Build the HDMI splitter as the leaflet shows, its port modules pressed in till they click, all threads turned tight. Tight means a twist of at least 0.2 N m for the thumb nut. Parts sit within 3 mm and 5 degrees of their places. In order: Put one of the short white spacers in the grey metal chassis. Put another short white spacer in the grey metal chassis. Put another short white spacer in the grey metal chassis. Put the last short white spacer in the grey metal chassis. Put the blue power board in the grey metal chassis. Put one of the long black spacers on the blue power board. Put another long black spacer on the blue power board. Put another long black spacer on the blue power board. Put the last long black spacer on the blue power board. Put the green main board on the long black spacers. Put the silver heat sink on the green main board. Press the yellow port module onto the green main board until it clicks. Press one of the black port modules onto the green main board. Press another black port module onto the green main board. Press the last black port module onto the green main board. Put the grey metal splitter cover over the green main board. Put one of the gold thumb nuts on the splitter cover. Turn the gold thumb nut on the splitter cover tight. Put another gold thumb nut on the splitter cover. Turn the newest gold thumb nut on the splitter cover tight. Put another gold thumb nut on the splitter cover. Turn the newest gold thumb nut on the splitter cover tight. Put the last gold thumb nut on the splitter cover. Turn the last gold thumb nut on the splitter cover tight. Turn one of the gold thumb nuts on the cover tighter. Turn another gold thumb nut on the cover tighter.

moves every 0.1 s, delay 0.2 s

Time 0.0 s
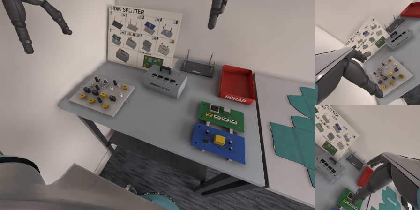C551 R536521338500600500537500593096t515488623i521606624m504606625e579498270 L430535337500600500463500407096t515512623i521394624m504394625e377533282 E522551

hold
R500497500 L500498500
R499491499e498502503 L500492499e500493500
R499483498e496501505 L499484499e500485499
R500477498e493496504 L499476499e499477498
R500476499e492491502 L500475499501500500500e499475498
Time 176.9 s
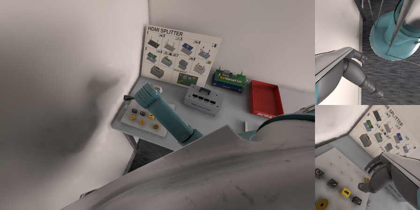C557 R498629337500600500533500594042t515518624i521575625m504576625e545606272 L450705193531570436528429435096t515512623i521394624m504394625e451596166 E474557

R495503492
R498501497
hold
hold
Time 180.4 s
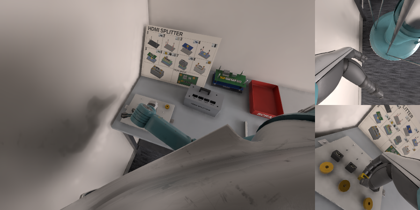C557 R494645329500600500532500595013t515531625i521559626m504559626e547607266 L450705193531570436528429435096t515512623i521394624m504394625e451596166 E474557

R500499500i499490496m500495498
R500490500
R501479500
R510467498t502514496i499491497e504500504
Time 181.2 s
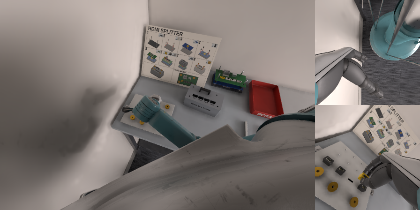C557 R500631329500600501532499595011t515533624i521559625m504560625e549607267 L450705193531570436528429435096t515512623i521394624m504394625e451596166 E474557

R548477518e528498511
R549482521e529497511
R550485523e529495510
R550488524e530494509
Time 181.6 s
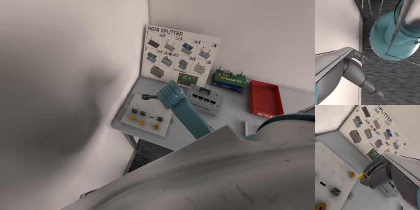C557 R517621334500600500532500595011t515533624i521559625m504560625e560607271 L450705193531570436528429435096t515512623i521394624m504394625e451596166 E474557

R550490526500501499500e529492508
R549493527e528491508
R549495527
R549496527
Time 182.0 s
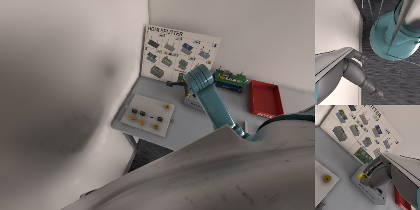C557 R540615346500600500533500594011t515533624i521559625m504560625e572605275 L450705193531570436528429435096t515512623i521394624m504394625e451596166 E474557

R549497528
R549498529
R548500530
R547502531
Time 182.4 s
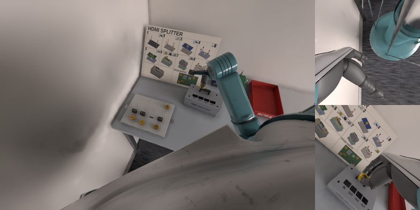C557 R561614357500600500533500594011t515533624i521559625m504560625e583601278 L450705193531570436528429435096t515512623i521394624m504394625e451596166 E474557

R547503531
R546505532
R545508533
R543511534
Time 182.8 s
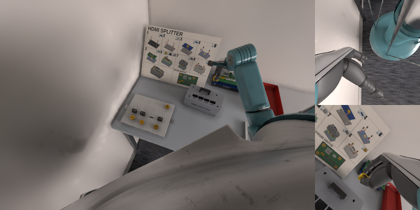C557 R581614370500600500533500594011t515533624i521559625m504560625e590596282 L450705193531570436528429435096t515512623i521394624m504394625e451596166 E474557

R540514534
R531518532
R521522529
R510520520
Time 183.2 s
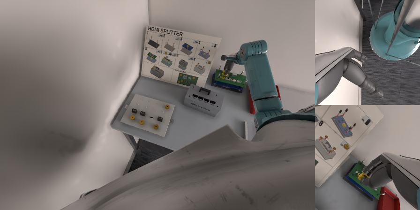C557 R597619383500600500533500594011t515533624i521559625m504560625e594590290 L450705193531570436528429435096t515512623i521394624m504394625e451596166 E474557

R503515511
R500509504
R499504501t500514495
hold
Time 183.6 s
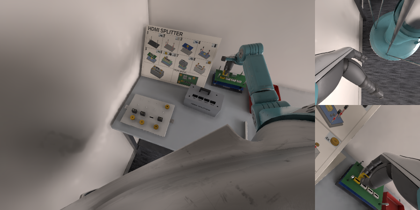C557 R603627392500600500533500594011t515533624i521559625m504560625e593587297 L450705193531570436528429435096t515512623i521394624m504394625e451596166 E474557

hold
hold
hold
R500504500500501501500
R500509499500502502500
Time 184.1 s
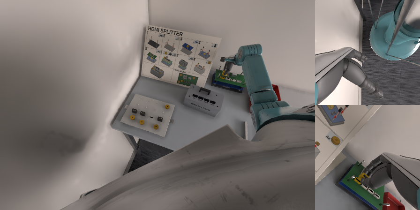C557 R603627392501600500533500594011t515534624i521559625m504560625e592587297 L450705193531570436528429435096t515512623i521394624m504394625e451596166 E474557

R500509499
R500507499
R500505500
R499505500
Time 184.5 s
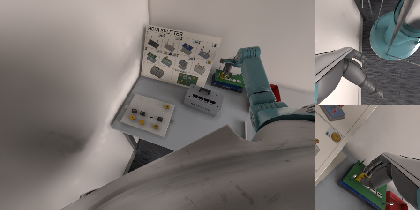C557 R603630392499600500535500594011t515534624i521559625m504560625e592588297 L450705193531570436528429435096t515512623i521394624m504394625e451596166 E474557

R499504500
R500503500500501500500
hold
hold
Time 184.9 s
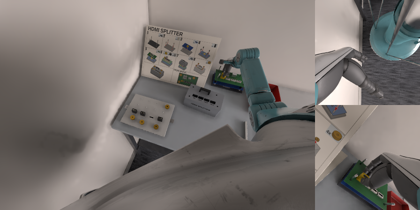C557 R602631392499600501535500594011t514534624i521559625m504560625e591588297 L450706193531570436528429435096t515512623i521394624m504394625e451596167 E474557

R500505499t502518494i500487495m501493498
R499508498t505533484i499477489m501488495
R499510498t508547471i498467481m501482491
R499512498t508547470
R499514497
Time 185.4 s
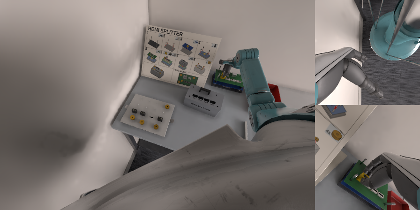C557 R603631392499600501536499593010t515534624i522559625m504560625e591588297 L450706193531570436528429435096t515512623i521394624m504394625e451596167 E474557

R500516497
R500518497i498467481
R499520496
R499520497
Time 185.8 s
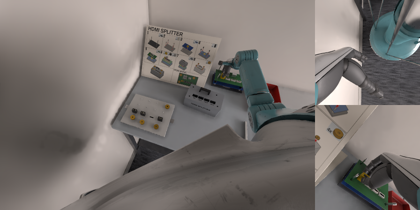C557 R603632393499600502535498593009t514535623i521559625m503559625e591589297 L450706193531570436528429435096t515512623i521394624m504394625e451596167 E474557

R499522496
R499522496
R499521497
R499516497
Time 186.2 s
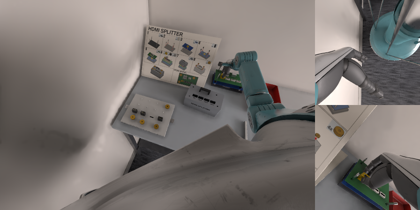C557 R603633393499600503535497593009t514535623i521559625m503559625e591589297 L451706193531570436528429435096t515512623i521394624m504394625e451596168 E474557

R500510498
R500504499
R500499499
R500499499
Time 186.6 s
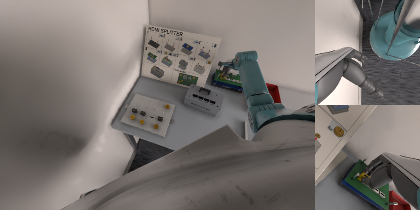C557 R603633393499600502535498593009t514535623i521559625m503559625e591589296 L450706193531570436528429435096t515512623i521394624m504394625e451596167 E474557

hold
hold
Rt504526489i499482493m502491496
Rt500499500i500499500m500499500
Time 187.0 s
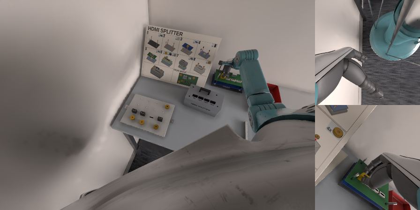C557 R602633392499600501535499593009t514535623i521559625m503559625e591589296 L450705193531570436528429435096t515512623i521394624m504394625e451596166 E474557

Ri500501500m500501500
Rt500499500i500501500m499501500
Rt500499499i500501499m500502499
Rt500498499i500502499m500502499
Rt500494500i500505500m500505500
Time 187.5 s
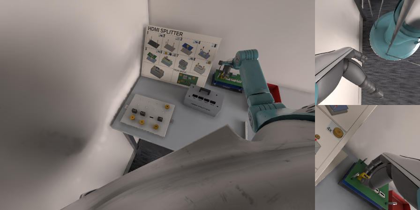C557 R602633392499600501535500593014t514532624i520561626m503562626e591589296 L450705193531570436528429435096t515512623i521394624m504394625e451596166 E474557

Rt501495501i501506500m501505500
R500494500t501497501i501503500m501502500
R500485501m501500500
R495478497i500499500
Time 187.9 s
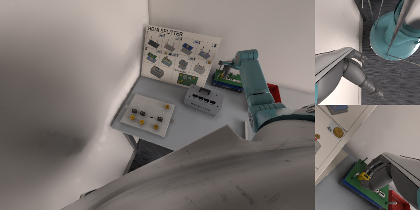C557 R602632392499600500536500593024t515528624i521567625m503567625e591589296 L450705193531570436528429435096t515512623i521394624m504394625e451596166 E474557

R486475490
R474479482
R464487475500499500500e499512482
R457493471
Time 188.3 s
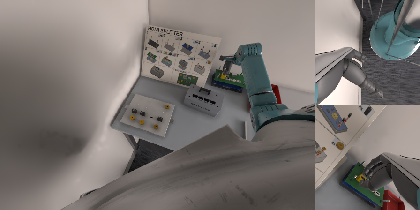C557 R598623389499600501536500593024t515527624i521566625m504566625e592589295 L450705193531570436528429435096t515512623i521394624m504394625e451596166 E474557

R455497469
R455498469
R455499470499499500500
R456500470
